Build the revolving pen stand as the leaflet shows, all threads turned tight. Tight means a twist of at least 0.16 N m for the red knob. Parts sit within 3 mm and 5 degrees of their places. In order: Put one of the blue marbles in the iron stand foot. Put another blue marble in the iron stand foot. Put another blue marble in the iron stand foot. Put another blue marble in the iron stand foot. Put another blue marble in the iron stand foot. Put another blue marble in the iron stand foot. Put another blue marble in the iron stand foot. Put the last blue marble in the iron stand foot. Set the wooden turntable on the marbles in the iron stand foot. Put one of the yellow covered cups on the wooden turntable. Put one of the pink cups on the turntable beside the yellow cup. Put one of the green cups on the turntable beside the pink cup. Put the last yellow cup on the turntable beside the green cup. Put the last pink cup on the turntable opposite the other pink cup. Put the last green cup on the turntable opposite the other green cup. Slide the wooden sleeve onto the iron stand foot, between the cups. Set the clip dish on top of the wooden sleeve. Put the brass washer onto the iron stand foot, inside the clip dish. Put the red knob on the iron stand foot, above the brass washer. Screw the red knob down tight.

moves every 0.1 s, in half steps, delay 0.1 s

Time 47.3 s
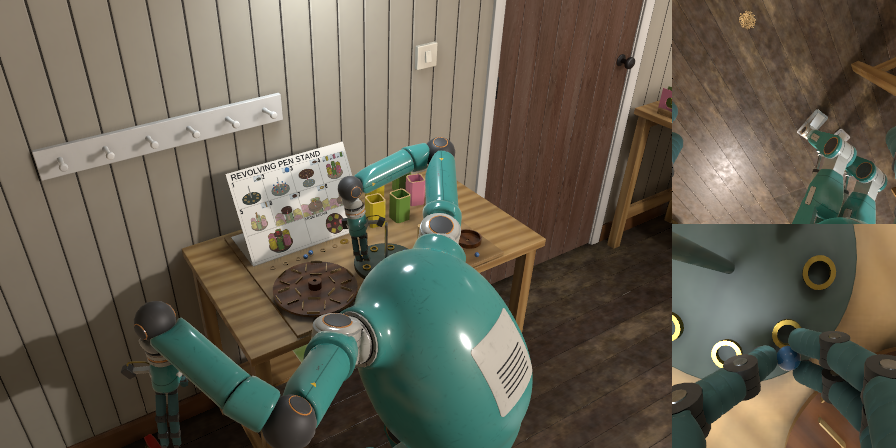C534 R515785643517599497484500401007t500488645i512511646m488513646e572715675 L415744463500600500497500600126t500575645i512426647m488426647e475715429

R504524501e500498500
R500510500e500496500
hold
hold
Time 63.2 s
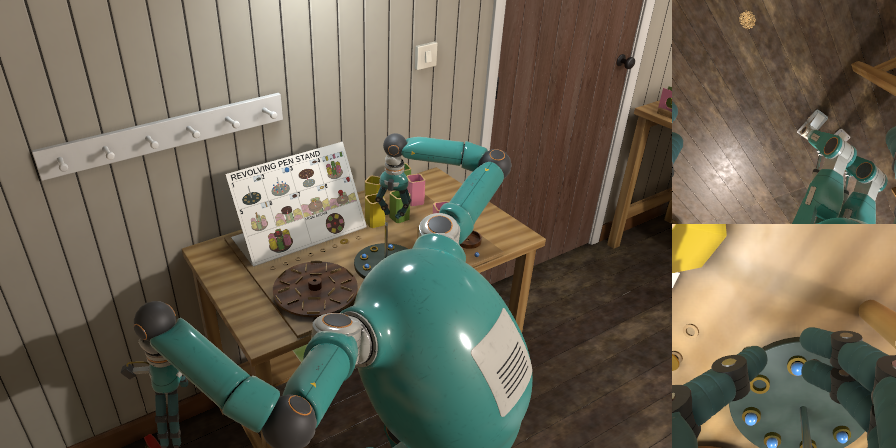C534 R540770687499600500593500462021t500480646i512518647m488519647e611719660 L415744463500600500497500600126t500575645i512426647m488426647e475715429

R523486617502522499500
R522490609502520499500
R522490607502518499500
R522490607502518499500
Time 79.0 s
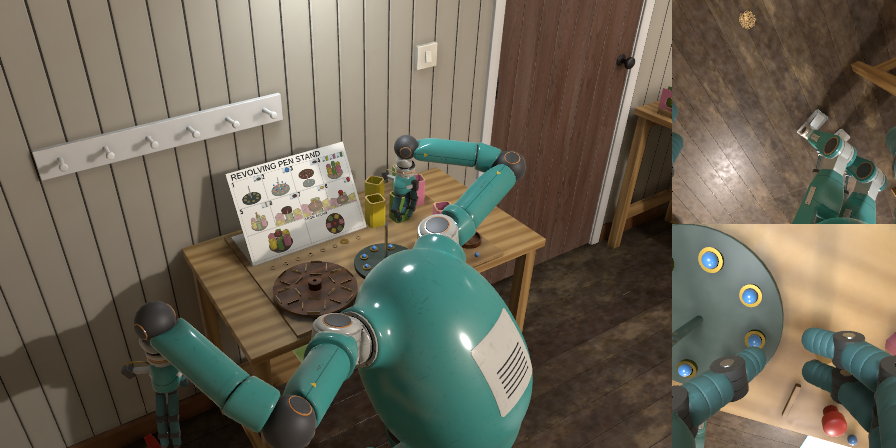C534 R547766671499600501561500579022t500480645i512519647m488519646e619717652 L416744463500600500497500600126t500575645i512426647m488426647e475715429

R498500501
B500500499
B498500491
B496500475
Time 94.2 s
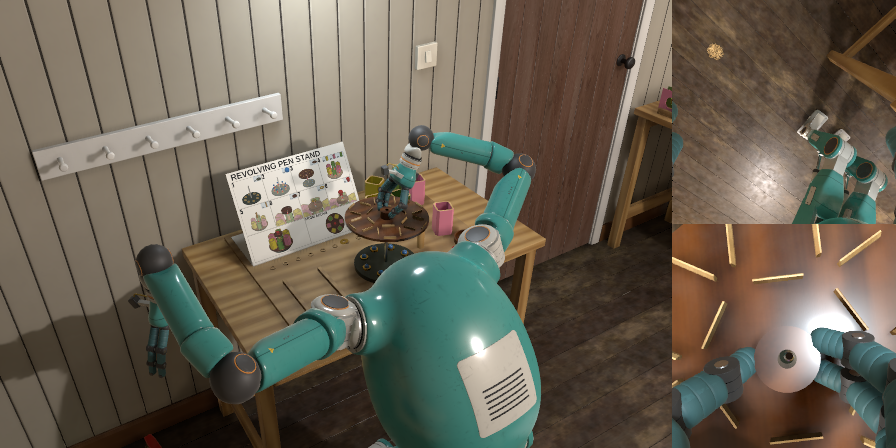C534 R533749650460589480455500590030t500477645i512524646m488525646e627720654 L404744508500600500531500595126t500575645i512426647m488426647e448715456

R499508503503500501500
R500508500
R500508500
R500510500
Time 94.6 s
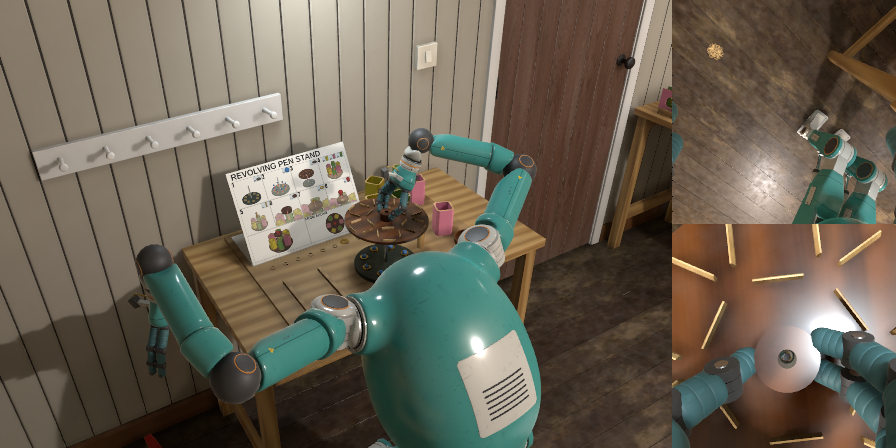C534 R532751651459590482455498589030t500477645i512524646m488525646e627720654 L404744508500600500531500595126t500575645i512426647m488426647e448715456

R500510500
R500510500
R500510500
R500510500
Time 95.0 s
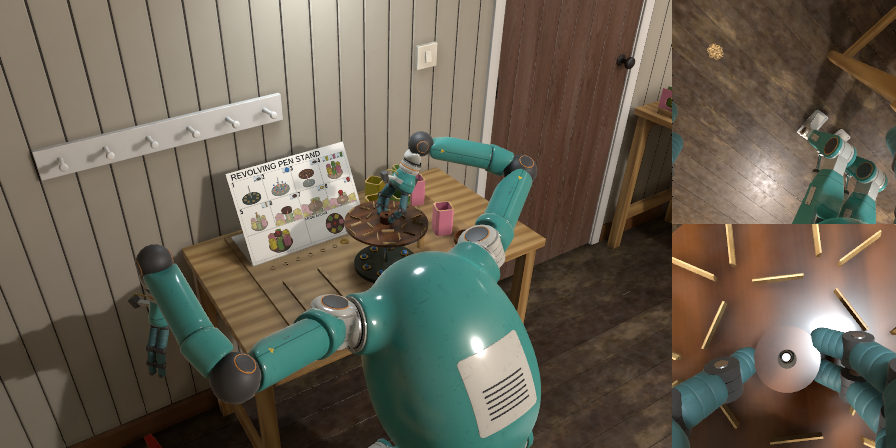C534 R532754651459590481455498589030t500477645i512524646m488525646e628721654 L404744508500600500531500595126t500575645i512426647m488426647e448715456

R500510500
R500508500
hold
hold
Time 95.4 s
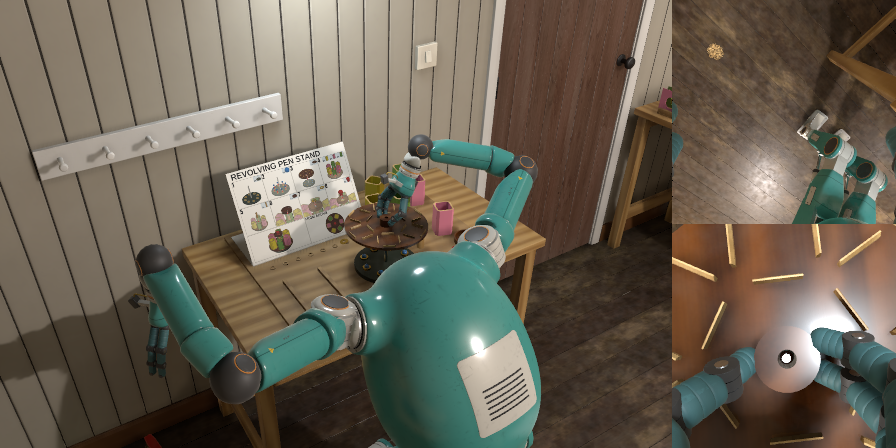C534 R532756651460590482455498589030t500477645i512524646m488525646e628722654 L404744508500600500531500595126t500575645i512426647m488426647e448715456

R500502500
R500524500
R500548500
R500558500
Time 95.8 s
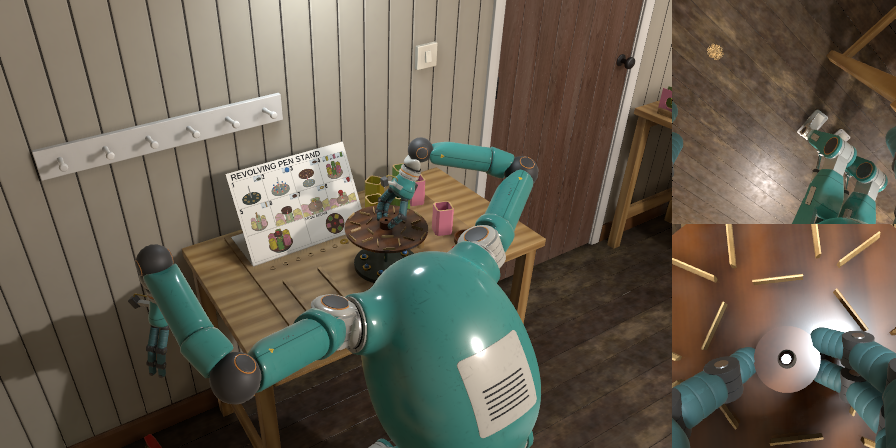C534 R532760651460590482455498589030t500477645i512524646m488525646e628722653 L404744508500600500531500595126t500575645i512426647m488426647e448715456

R500558500t500532485i500473489
R500556500
R500556500
R500554500
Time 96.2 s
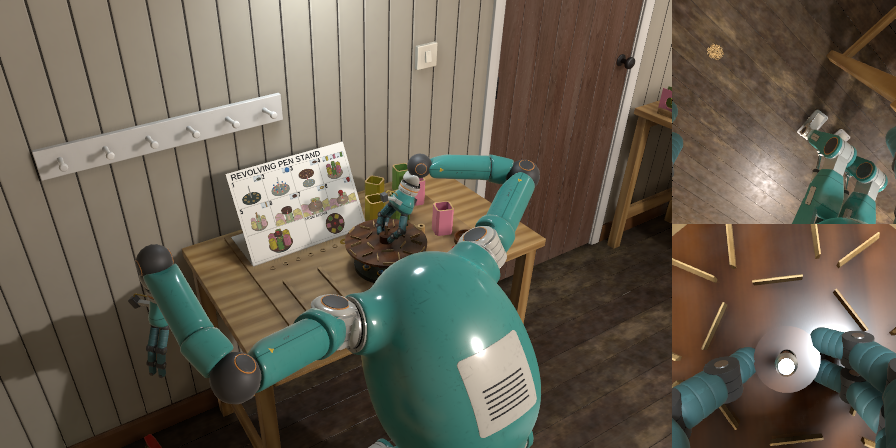C534 R532773651460590482455498589030t500476645i512524646m488525646e630725653 L404744508500600500531500595126t500575645i512426647m488426647e448715456

R500546500e500504500
R500534500
R500522500
R500516500
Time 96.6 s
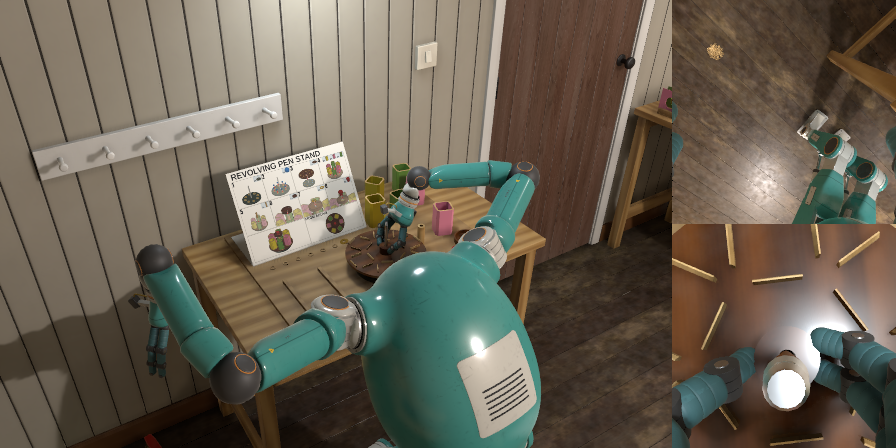C534 R533783651460590481455498589030t500476645i512524646m488525646e630727653 L404744508500600500531500595126t500575645i512426647m488426647e448715456

R500510500
R500504500
hold
hold
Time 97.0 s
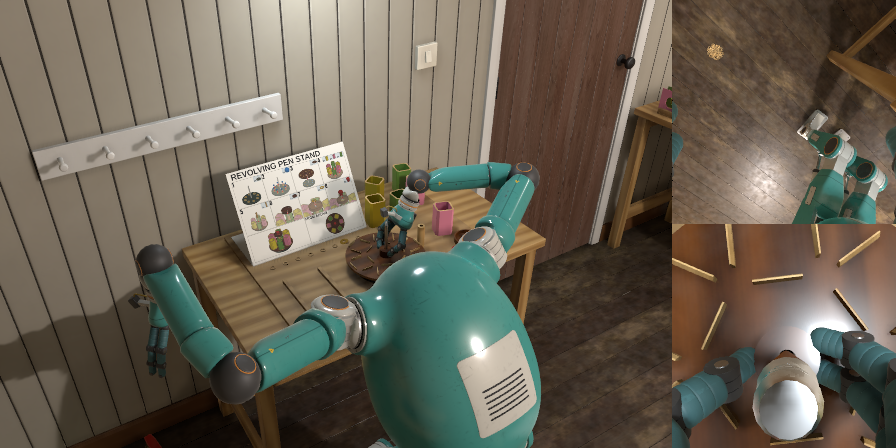C534 R533785651460590481455498589030t500476645i512524646m488525646e630727654 L404744508500600500531500595126t500575645i512426647m488426647e448715456

R498498501t500525490i500479493m500478492
R498496501t500509497i500493498m500492498
Rt500499500i500501500m500501500
R500492500t500498500i500502500m500502500
R500480500t500498500i500503500m500503500
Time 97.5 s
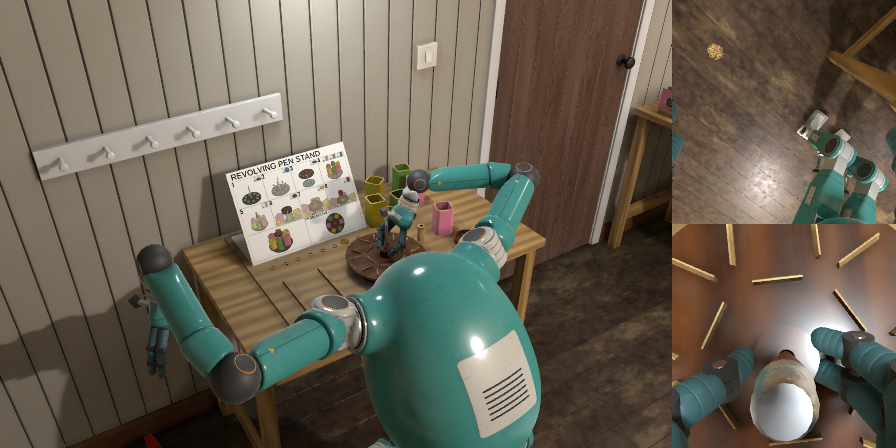C534 R532785651460590481455498589033t500475645i512525646m488525647e630728654 L404744508500600500531500595126t500575645i512426647m488426647e448715456

R500468500t500497500i500504500m500504500
R494454502499502498500t500493500i500507500m500506500
R482442504499508496500t500495500i500504500m500503500
R455442505497522491500t500489500i500510500m500510500
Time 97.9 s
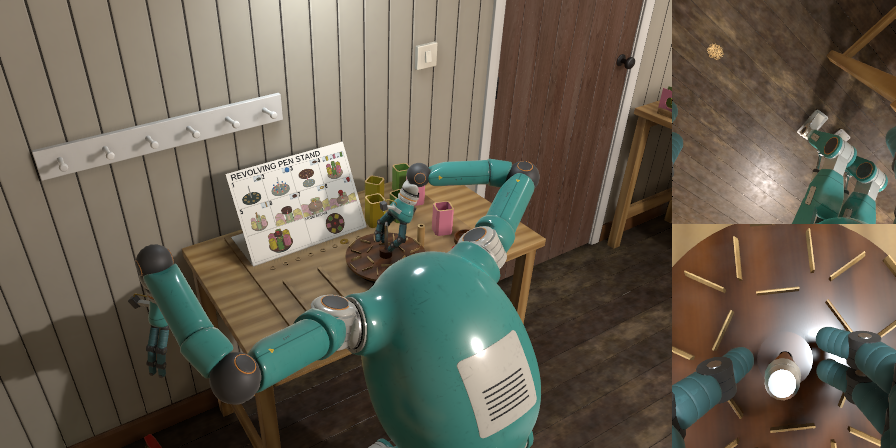C534 R532777651460590482456498590041t500471645i512529646m488530647e629726654 L404744508500600500531500595126t500575645i512426647m488426647e448715456

R428448506497536486500t500487500i500513500m500513500
R414460519497546484500
R419470534497550484500e392486531
R441478562497552484500
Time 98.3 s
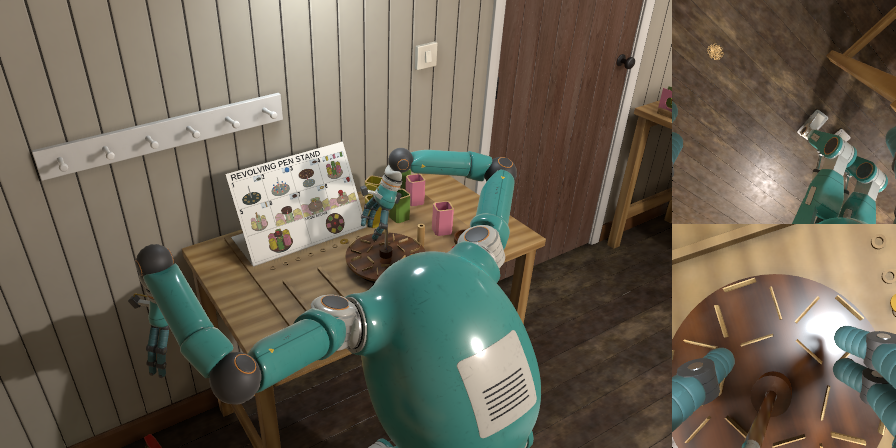C534 R518766654464593489479503598066t500458645i512541647m488541647e612726662 L404744508500600500531500595126t500575645i512426647m488426647e448715456

R466482586500550487500
R490488594501538491500
R505490587501522497500
R507494552502508499500
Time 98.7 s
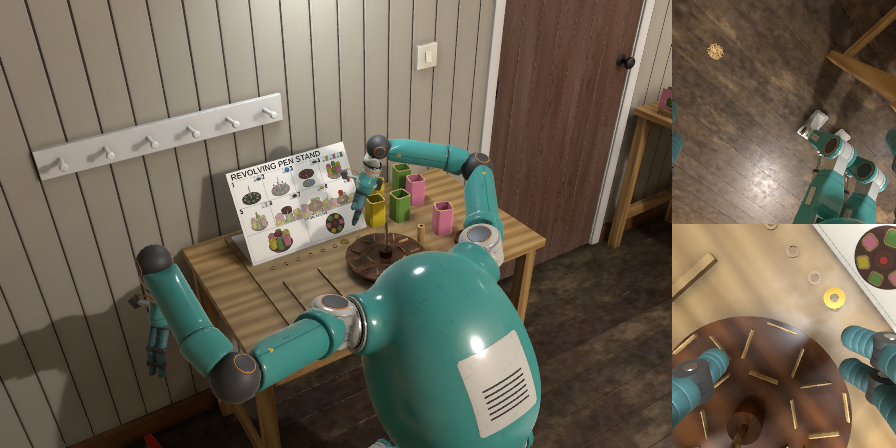C534 R510762671472596499514505599071t500456645i512544646m488544647e598724664 L404744508500600500531500595126t500575645i512426647m488426647e448715456

hold
hold
R499500498500500500500
hold
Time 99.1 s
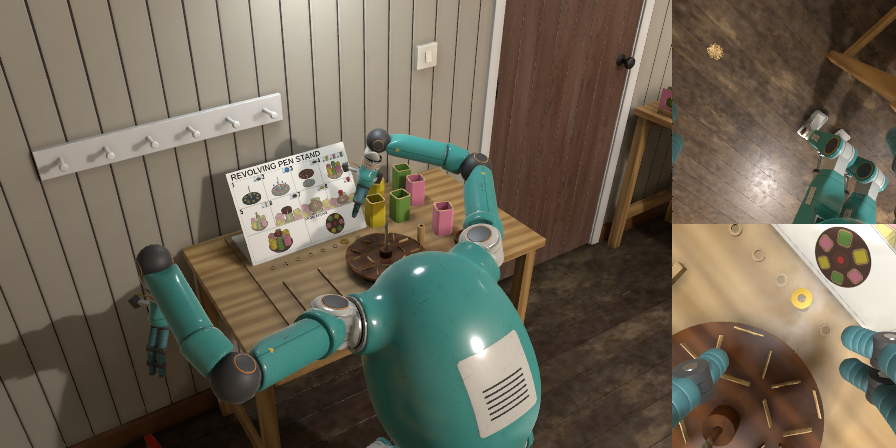C534 R511762677472596501518504598071t500456645i512544646m488544647e598724664 L404744508500600500531500595126t500575645i512426647m488426647e448715456

hold
B500498501
B501495501
B501491502
B501487504
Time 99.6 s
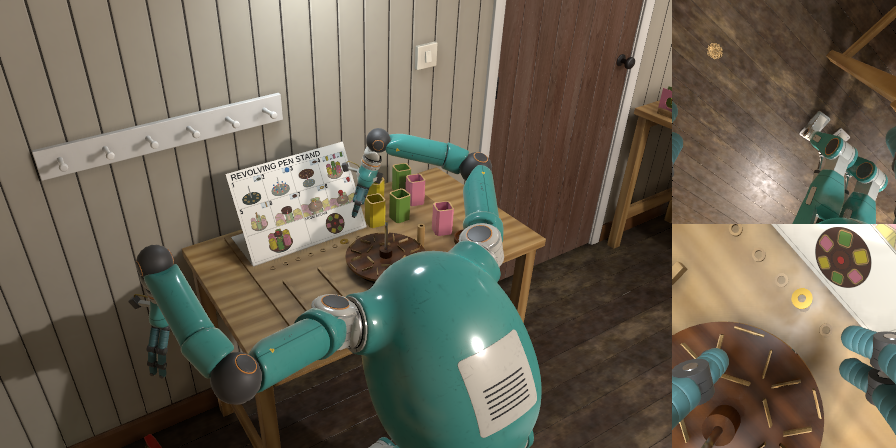C534 R511761678472596501518504598071t500456645i512544646m488544647e598724665 L405744508500600500531500595126t500575645i512426647m488426647e449715456

B502483505
B502480505
B502477506
B503475507
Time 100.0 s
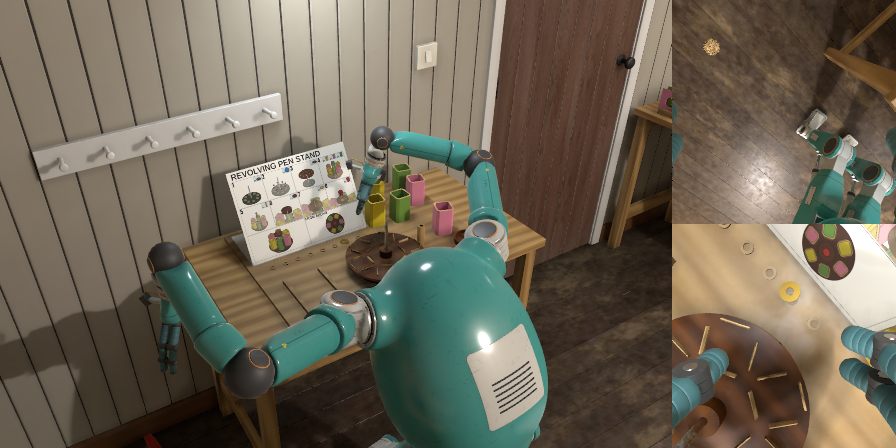C534 R514762682472596500517504599071t500456645i512544646m488544647e602724670 L411744511500600500529500596126t500575645i512426647m488426647e456715459

B503472508
B503469509
B504467509
R503500501 B504466509
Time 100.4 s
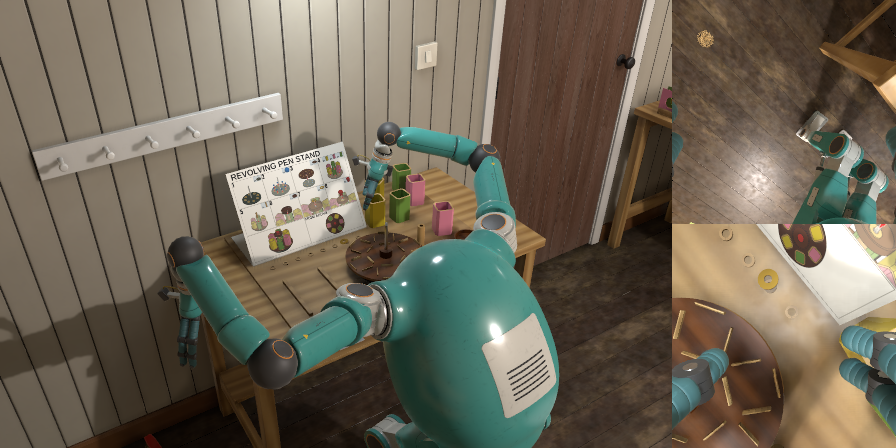C534 R520762689472596500514504599071t500456645i512544646m488544647e608724679 L420744515500600500527500596126t500575645i512426647m488426647e467715465

B504464510
B504462511
B505462511
B505462510
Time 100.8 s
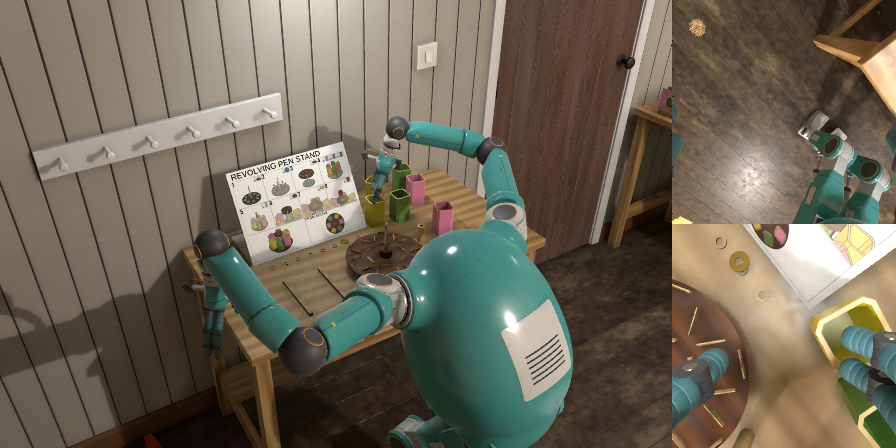C534 R527762698472596499511504599071t500456645i512544646m488544647e615724691 L433744522500600500524500597126t500575645i512426647m488426647e481715473

B504462510
B504462511
B504463511
B504464510
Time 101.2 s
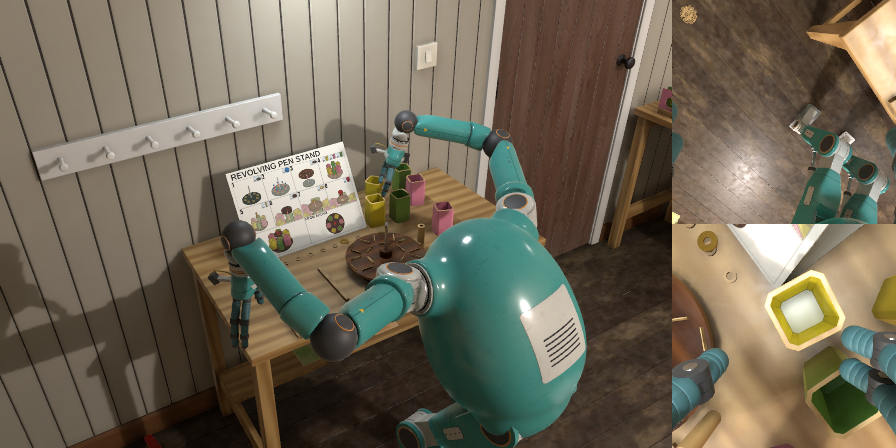C534 R535762708472596498508505600071t500456645i512544646m488544647e623724704 L446744529500600500521500598126t500575645i512426647m488426647e496715482

B504466509
B504468509
B503470509
B503472508
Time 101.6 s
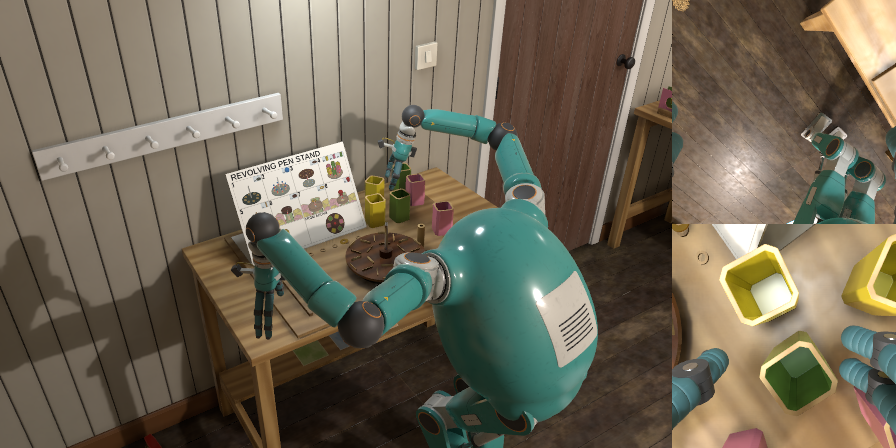C534 R541762718472596497505505600071t500456645i512544646m488544647e629724716 L458744536500600500518500598126t500575645i512426647m488426647e509715490

B503474507
B502477506
B502481505
B502485504
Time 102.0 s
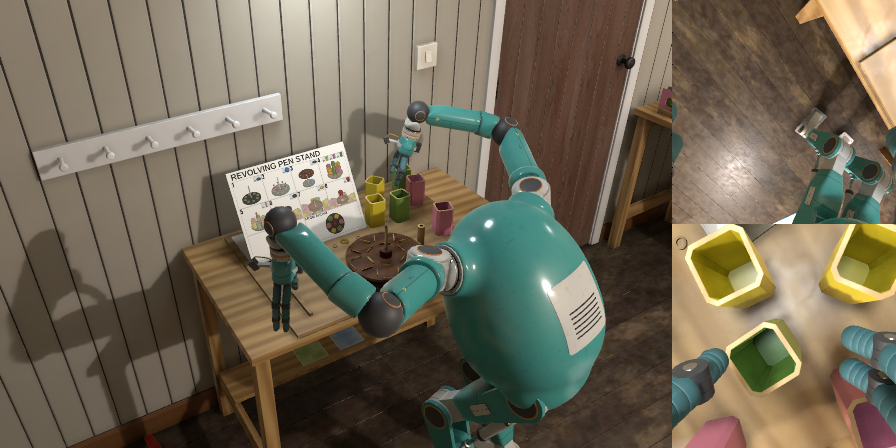C534 R546762725473596496503505600071t500456645i512544646m488544647e634724726 L467744542500600500516500599126t500575645i512426647m488426647e518715496

B501488503
B501491503
B501495502
hold
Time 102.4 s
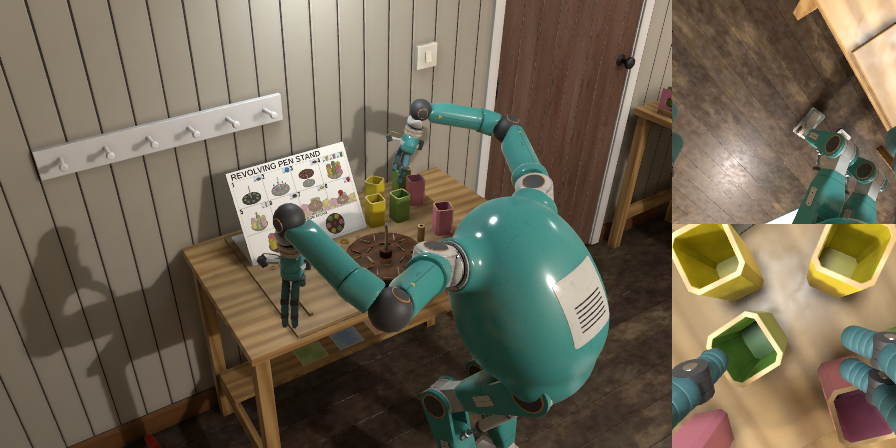C534 R548762729473596496502505600071t500456645i512544646m488544647e636724730 L471744544500600500515500599126t500575645i512426647m488426647e523715500

hold
hold
hold
hold
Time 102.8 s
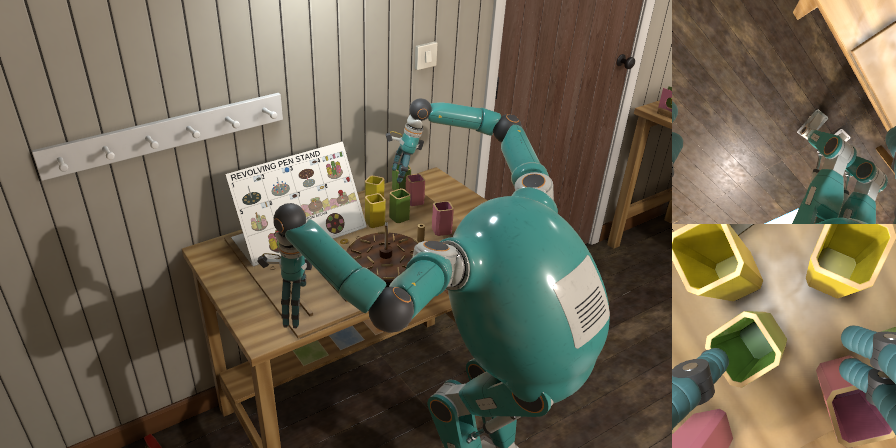C534 R548762729473596496502504600071t500456645i512544646m488544647e636724730 L471744544500600500515500599126t500575645i512426647m488426647e523715500

hold
R485504512
R468506524500506500500
R454510533501528496500
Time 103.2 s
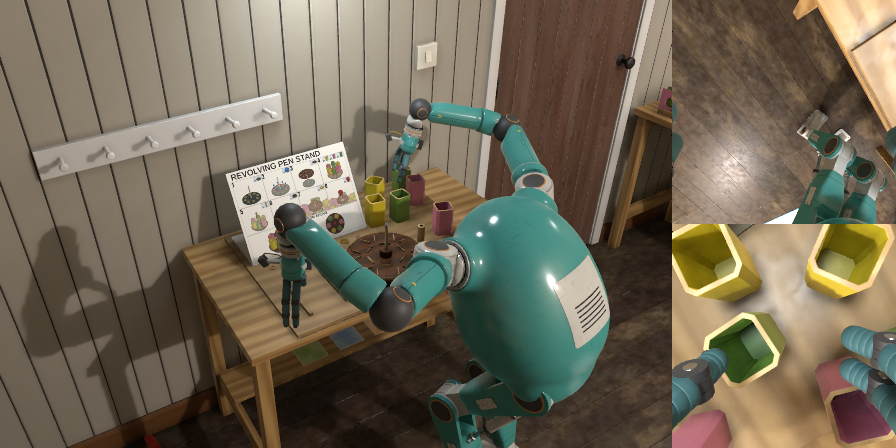C534 R547762730472596496501504600071t500456645i512544646m488544647e635724730 L471744544500600500515500599126t500575645i512426647m488426647e523715500

R445512538504548492500
R442512539506556494500
R445508538506550498500
R460502531504530499500
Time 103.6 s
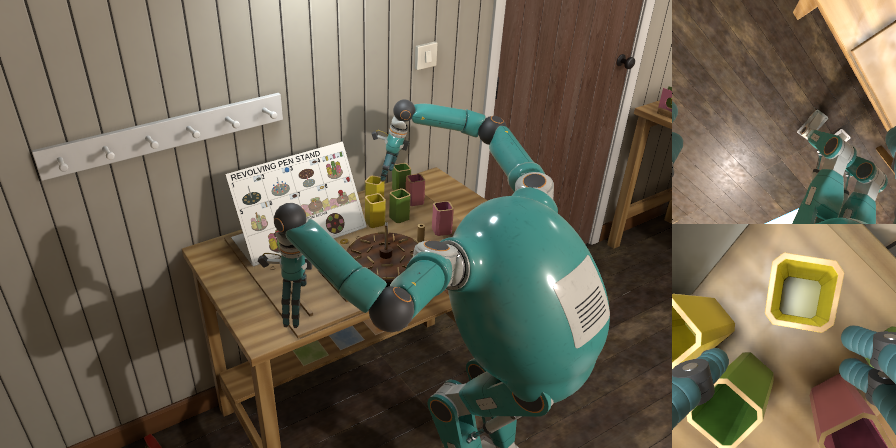C534 R536764738477597506531502595071t500456645i512544646m488544647e622724729 L471744544500600500515500599126t500575645i512426647m488426647e523715500

R475500519
R489514510
R497530503
R500524500
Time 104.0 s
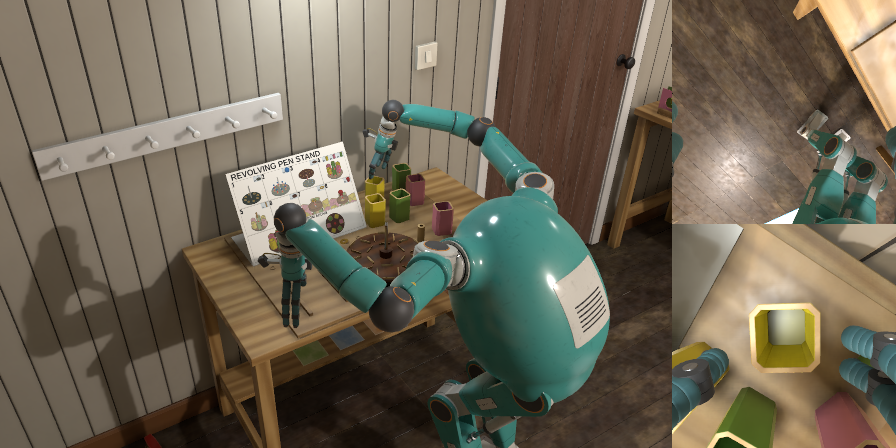C534 R529766743479597510544500590071t500456645i512544646m488544647e614724727 L471744544500600500515500599126t500575645i512426647m488426647e523715500

R500508500
hold
hold
R496514501500502500500
R494530502500504500500
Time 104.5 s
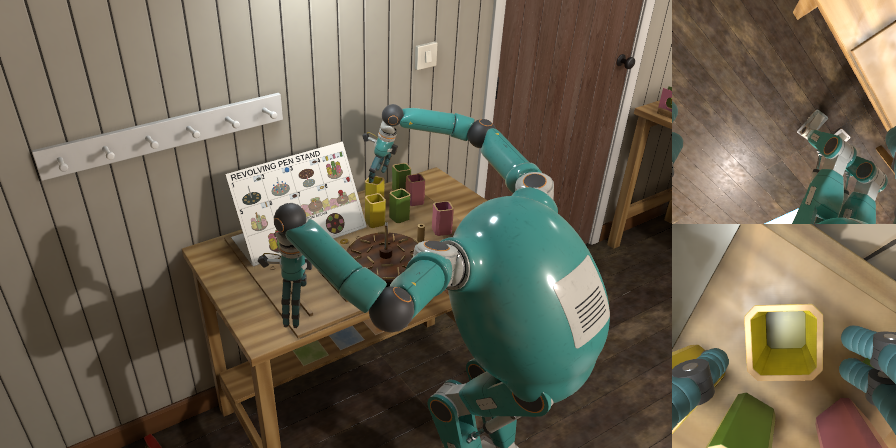C534 R529769743478597510543500590071t500456645i512544646m488544647e615726727 L471744544500600500515500599126t500575645i512426647m488426647e523715500

R494536502500504500500
R496534499
R497526499501502502500
R498520501t500505500i500496500m500496500
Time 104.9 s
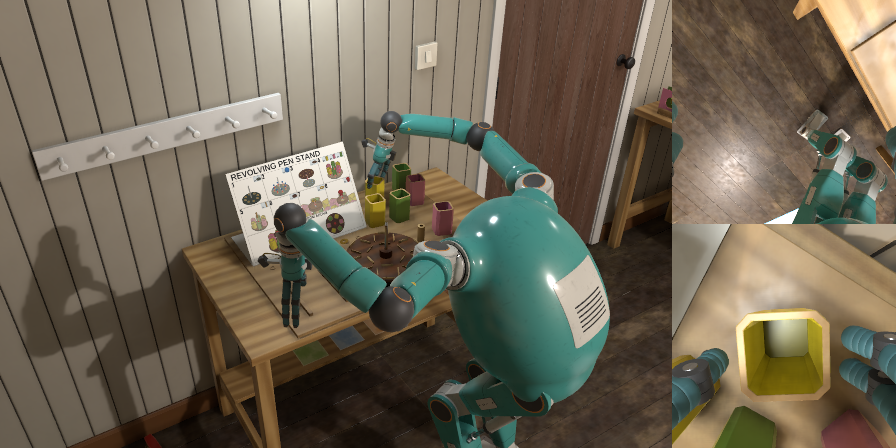C534 R528776743479597511545500589071t500456645i512544646m488544647e614729727 L471744544500600500515500599126t500575645i512426647m488426647e523715500

R501512502i500495500m500495500
R500508500t500505500i500495500m500495500
R500504500t500505500i500495500m500495500
Rt500505500i500495500m500495500
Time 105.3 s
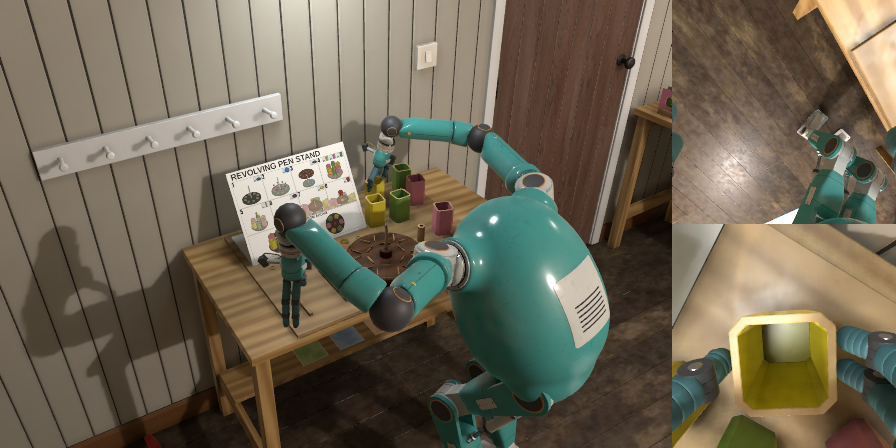C534 R528779743478597512546500589062t500460645i512540646m488540647e615730728 L471744544500600500515500599126t500575645i512426647m488426647e523715500

Rt500505500i500495500m500495500
Rt500505500i500495500m500495500
Rt500502500i500499500m500499500
Rt500506499i500496499m500496499
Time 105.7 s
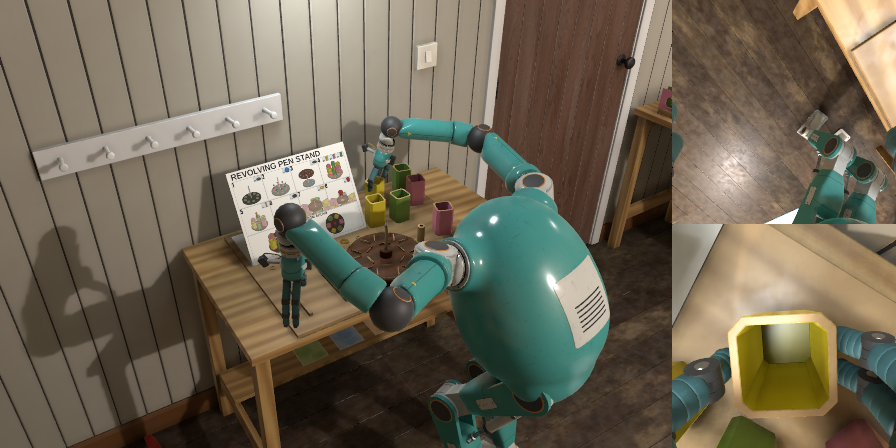C534 R528779743478597512546500589055t500464645i512536647m488536647e615730728 L471744544500600500515500599126t500575645i512426647m488426647e523715500

Rt500510499i500493499m500493499
Rt500511498i500491499m500491499
R500496500t500512498i500491499m500491499
R504480501i500490499m500490499
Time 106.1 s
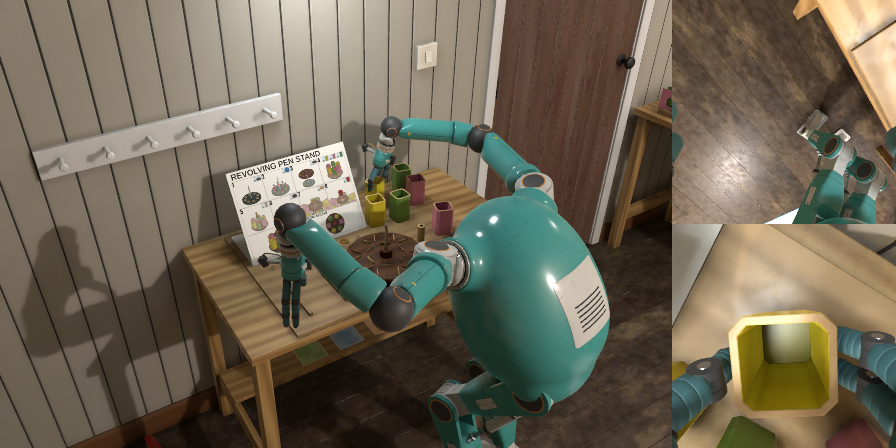C534 R528779743478597511546500589053t500465645i512536646m488536647e615730728 L471744544500600500515500599126t500575645i512426647m488426647e523715500

R506456500
R511426501
R515404499
R513398494499498498500
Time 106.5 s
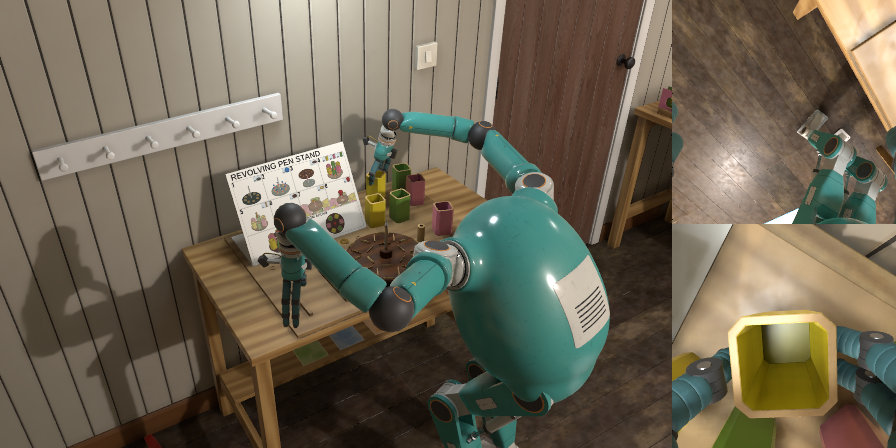C534 R530770743478597511546500589053t500465645i512535647m488535647e615726727 L471744544500600500515500599126t500575645i512426647m488426647e523715500

R509404482499496498500
R514420459500490500500e503454490
R525440438500486500500
R538466413499482498500
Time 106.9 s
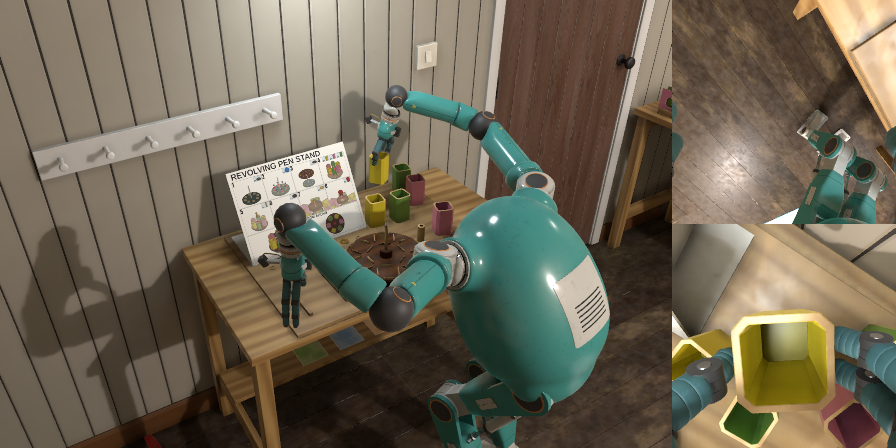C534 R532750739478597510543500590053t500465645i512535647m488535647e615717725 L471744544500600500515500599126t500575645i512426647m488426647e523715500

R543488392499476498500
R538508381499472498500
R526522379499472498500
R507530385497472499500
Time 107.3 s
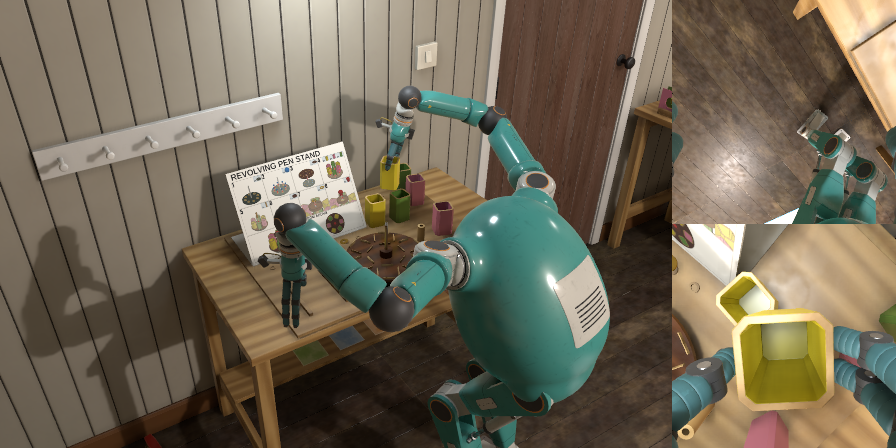C534 R540746717477597507527500596053t500465645i512535647m488535647e622714726 L471744544500600500515500599126t500575645i512426647m488426647e523715500

R492530391497474499500
R475530390497476499500e446500485
R464526390500478500500e433496477
R465514404500484500500e433494472
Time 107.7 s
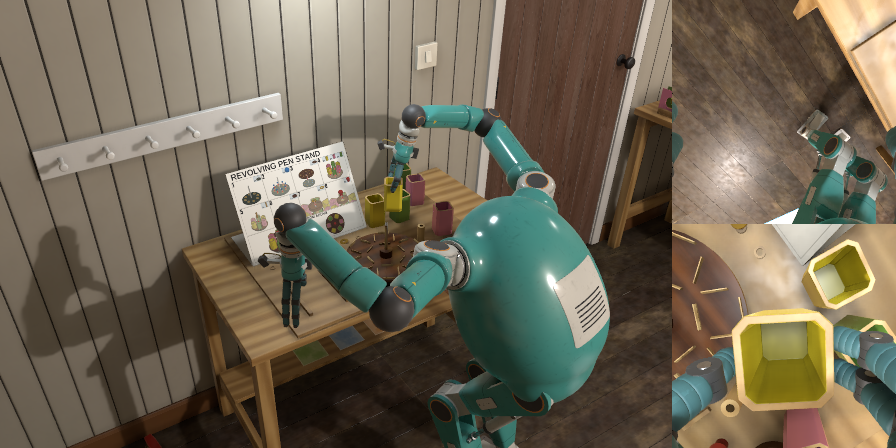C534 R539752692477597502507500600053t500465645i512535647m488535647e616715725 L471744544500600500515500599126t500575645i512426647m488426647e523715500

R472500425498488501500
R481486451
R492486475
R497520491
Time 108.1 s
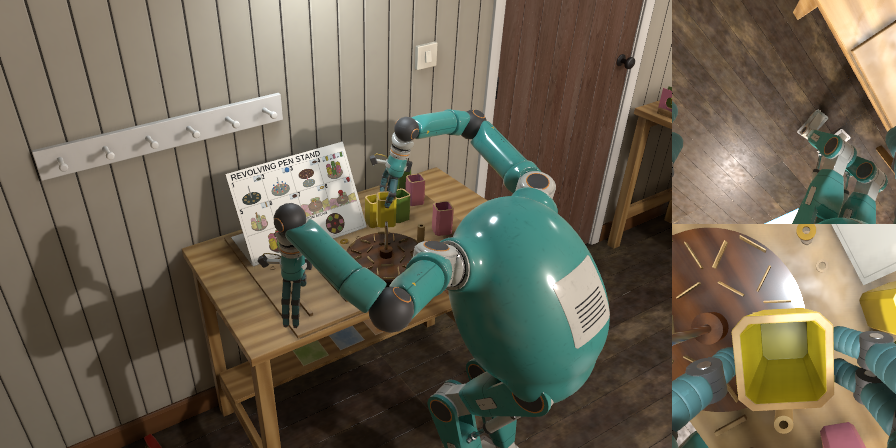C534 R533752675476597499498500600053t500465645i512535647m488535647e604714719 L471744544500600500515500599126t500575645i512426647m488426647e523715500

R495556498
R496566501
R496552501
R498528501
